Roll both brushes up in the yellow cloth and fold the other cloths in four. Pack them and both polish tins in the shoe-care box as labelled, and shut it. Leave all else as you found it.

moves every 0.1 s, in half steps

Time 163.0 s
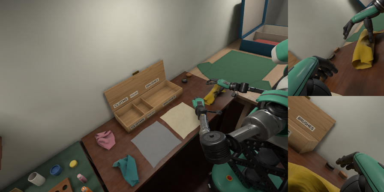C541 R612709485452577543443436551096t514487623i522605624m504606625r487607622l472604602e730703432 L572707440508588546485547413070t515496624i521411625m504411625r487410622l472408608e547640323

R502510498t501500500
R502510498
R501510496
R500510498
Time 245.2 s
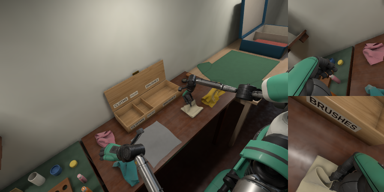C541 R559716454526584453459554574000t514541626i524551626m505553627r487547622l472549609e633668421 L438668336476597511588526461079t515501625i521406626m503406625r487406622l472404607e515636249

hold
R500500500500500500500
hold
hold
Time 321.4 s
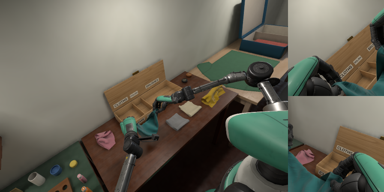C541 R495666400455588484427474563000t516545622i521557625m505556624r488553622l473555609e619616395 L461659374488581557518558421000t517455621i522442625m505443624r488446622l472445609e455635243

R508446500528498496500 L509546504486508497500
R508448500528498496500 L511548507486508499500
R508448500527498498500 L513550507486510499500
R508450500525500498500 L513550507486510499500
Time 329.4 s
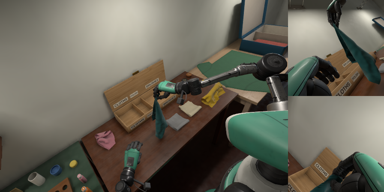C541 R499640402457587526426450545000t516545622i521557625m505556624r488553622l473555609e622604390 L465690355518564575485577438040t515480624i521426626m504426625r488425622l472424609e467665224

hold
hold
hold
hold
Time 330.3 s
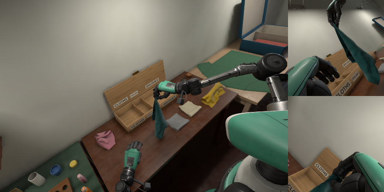C541 R499640402457587526426450545000t516545622i521557625m505556624r488553622l473555609e622604390 L465690355518564575485577438040t515480624i521426626m504426625r488425622l472424609e467665224

hold
hold
hold
hold
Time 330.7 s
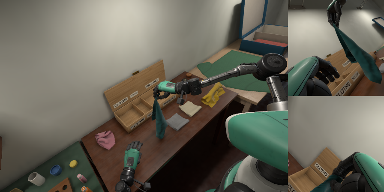C541 R499640402457587526426450545000t516545622i521557625m505556624r488553622l473555609e622604390 L465690355518564575485577438040t515480624i521426626m504426625r488425622l472424609e467665224

hold
hold
hold
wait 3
R502500500500494500500
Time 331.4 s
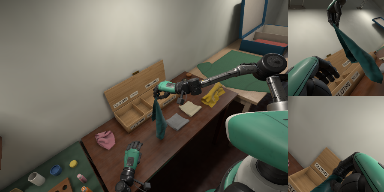C541 R499640402457587526426450545000t516545622i521557625m505556624r488553622l473555609e622604390 L465690355518564575485577438040t515480624i521426626m504426625r488425622l472424609e467665224

R502498498500486498500
R504498499500482498500
R504496499500478500500
R502498498498476500500
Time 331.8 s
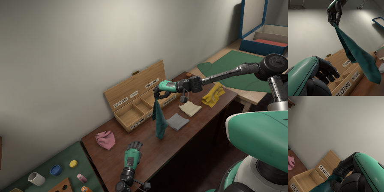C541 R499640401455587521421451536000t516545622i521557625m505556624r488553622l473555609e625605390 L465690355518564575485577438040t515480624i521426626m504426625r488425622l472424609e467665224

R504498499498474498500
R505498497500472498500e512494494
R505498497500472498500
R504496499500470498500
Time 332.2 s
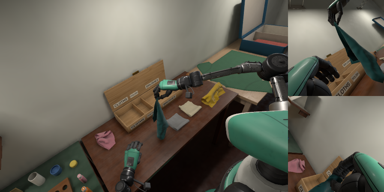C541 R500640401453588512415452521000t516545622i521557625m505556624r488553622l473555609e628605390 L465690355518564575485577438040t515480624i521426626m504426625r488425622l472424609e467665224

R504496499500468498500
R504496499498468498500
R502498498498466498500
R503498497500464498500
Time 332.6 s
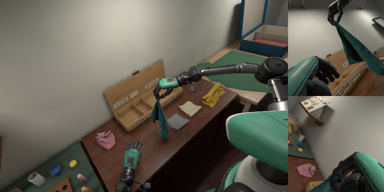C541 R501639400453588502412453504000t516545622i521557625m505556624r488553622l473555609e628612393 L465690355518564575485577438040t515480624i521426626m504426625r488425622l472424609e467665224

R505498497500464498500
R505496497500464498500
R503496497500464498500
R503498497500464498500e469518509
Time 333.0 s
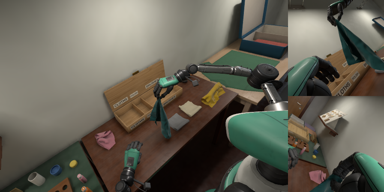C541 R501639399455589490413454482000t516545622i521557625m505556624r488553622l473555609e624621396 L465690355518564575485577438040t515480624i521426626m504426625r488425622l472424609e467665224

R503498497500466498500
R503496497502466498500
R503498495502468498500
R503498497500468498500
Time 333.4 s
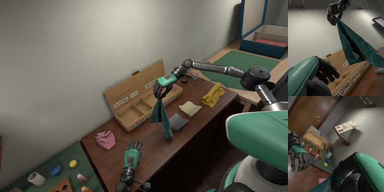C541 R502638398460590480421456459000t516545622i521557625m505556624r488553622l473555609e617624397 L465690355518564575485577438040t515480624i521426626m504426625r488425622l472424609e467665224

R501498496500470498500e458520503
R501498496500472498500
R502498498500474498500e457518500
R502498498500476498500
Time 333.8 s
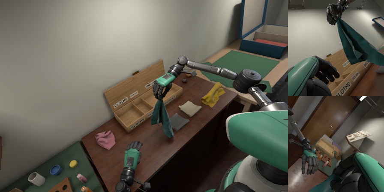C541 R503638397466590472430456443000t516545622i521557625m505556624r488553622l473555609e608627397 L465690355518564575485577438040t515480624i521426626m504426625r488425622l472424609e468665224

R500498498502478498500
R501498496502480498500
R501498496500482498500e468508495
hold
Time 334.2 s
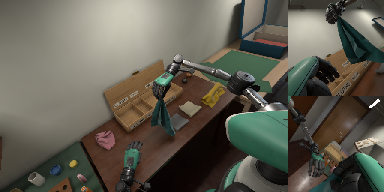C541 R503638396471590469438457434000t516545622i521557625m505556624r488553622l473555609e601628397 L465690355518564575485577438040t515480624i521426626m504426625r488425622l472424609e467665224

R500500500500496500500
hold
hold
hold
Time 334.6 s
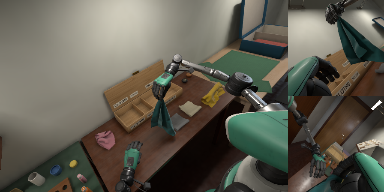C541 R503638396472590468440457432000t516545622i521557625m505556624r488553622l473555609e600628397 L465690355518564575485577438040t515480624i521426626m504426625r488425622l472424609e467665224

hold
hold
hold
hold
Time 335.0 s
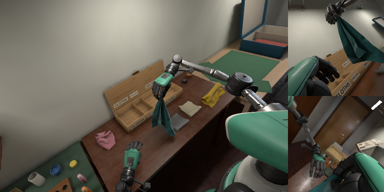C541 R503638396472591468440457432000t516545622i521557625m505556624r488553622l473555609e600628397 L465690355518564575485577438040t515480624i521426626m504426625r488425622l472424609e467665224

hold
hold
hold
hold
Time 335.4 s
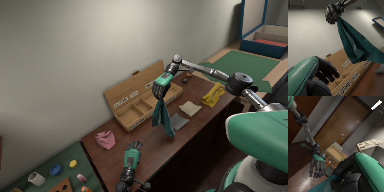C541 R503638396472591468440457432000t516545622i521557625m505556624r488553622l473555609e600628397 L465690355518564575485577438040t515480624i521426626m504426625r488425622l472424609e467665224

hold
hold
hold
hold
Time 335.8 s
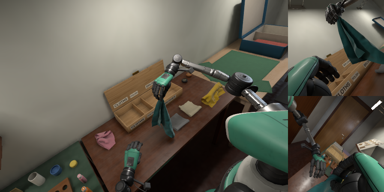C541 R503638396472591468440457432000t516545622i521557625m505556624r488553622l473555609e600628397 L465690355518564575485577438040t515480624i521426626m504426625r488425622l472424609e467665224

R500498500500506500500
R500498502500512500500
R499500504500516500500
R497500503500518500500
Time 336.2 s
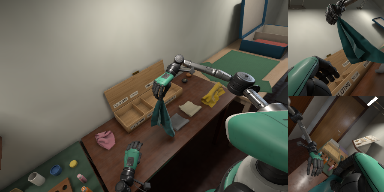C541 R503638397469591471434458437000t516545622i521557625m505556624r488553622l473555609e603629397 L465690355518564575485577438040t515480624i521426626m504426625r488425622l472424609e467665224

R497500503500520500500
R497498503500522500500
R497498505500524500500
R497498505500526500500
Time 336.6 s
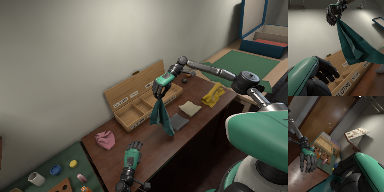C541 R502638398466591476425458449000t516545622i521557625m505556624r488553622l473555609e608629398 L465690355518564575485577438040t515480624i521426626m504426625r488425622l472424609e467665224

R497498505500526502500
R497498505500528502500
R495498505500528500500e529488498
R495498503500528500500
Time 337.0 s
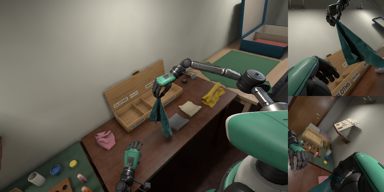C541 R501638400461591483417458464000t516545622i521557625m505556624r488553622l473555609e615628398 L465690355518564575485577438040t515480624i521426626m504426625r488425622l472424609e467665224

R495500503500526500500
R497500503500526500500
R497500505500524500500
R497498505502524502500
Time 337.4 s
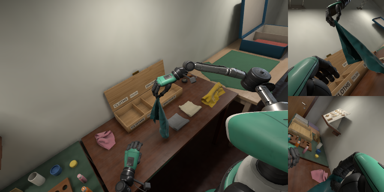C541 R500638401459591490412458480000t516545622i521557625m505556624r488553622l473555609e619625397 L465690355518564575485577438040t515480624i521426626m504426625r488425622l472424609e467665224

R495500505500522500500e513476495
R495498503500520500500
R498498502500518500500
R498500502500514500500
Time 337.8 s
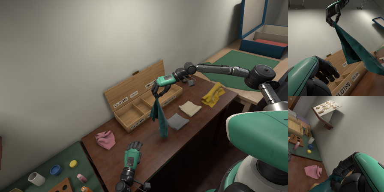C541 R499638402458591496410458492000t516545622i521557625m505556624r488553622l473555609e622621396 L465690355518564575485577438040t515480624i521426626m504426625r488425622l472424609e468665225

R500498502
R500498500502502500500
hold
hold
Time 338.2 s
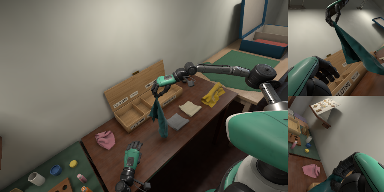C541 R499638402458591498410458494000t516545622i521557625m505556624r488553622l473555609e622620396 L465690355518564575485577438040t515480624i521426626m504426625r488425622l472424609e468665225

hold
hold
R500502500
hold
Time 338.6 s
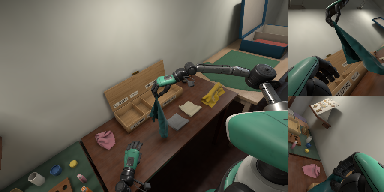C541 R499638402458591498410458494000t516545622i521557625m505556624r488553622l473555609e622620396 L465690355518564575485577438040t515480624i521426626m504426625r488425622l472424609e468665224

hold
hold
hold
hold
hold
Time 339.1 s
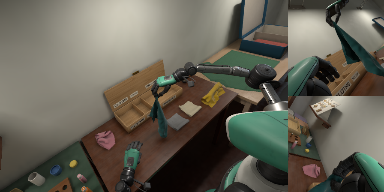C541 R499638402458591498410458494000t516545622i521557625m505556624r488553622l473555609e622620396 L465690355518564575485577438040t515480624i521426626m504426625r488425622l472424609e468665224

hold
hold
hold
hold
